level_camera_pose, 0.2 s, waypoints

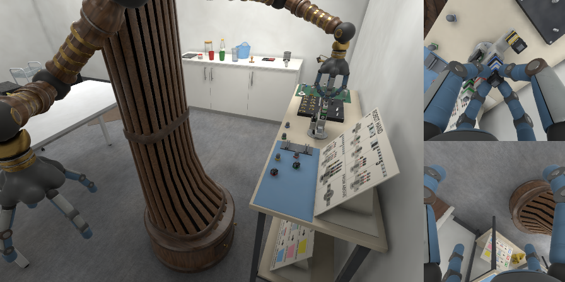R -417 467 359, 0 100 0, 43 0 90, 195, tips 0 -110 179, 109 0 179, 0 109 179, -109 0 179. L 572 449 1058, 0 100 0, 42 0 91, 25, tips 0 24 177, 21 0 177, 0 -21 178, -22 0 178. Base. Camera 1448, -2 56 83, 100 3 0
R396617340500600500543500590195t500500500i500500500m500500500r500500500 L643612514500600500542500591025t500500500i500500500m500500500r500500500 B500500500

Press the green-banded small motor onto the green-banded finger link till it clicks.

L643608514500600500542500591035t500504501i506500501m500494501r494500501
